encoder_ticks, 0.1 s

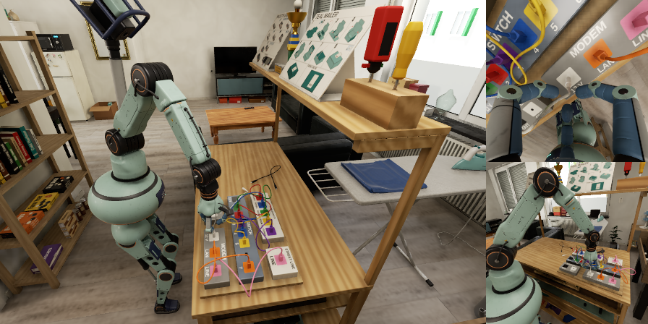R joints 44 33 110 8 33 113, 345 -327 923, 3 1 -100, -96 -28 -3, 28, tips 0 -22 132, 19 12 132, -19 11 132. Torso joints 316. Base. Camera 358 -978 1580, 13 86 -50, 99 -15 0
2544,2429,3295,2145,2424,3336,28,0,-22,132,19,12,132,-19,11,132,316,0,0,2048

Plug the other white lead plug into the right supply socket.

2539,2353,3325,2145,2429,3310,29,0,-23,133,20,12,132,-19,11,132,316,0,0,2048
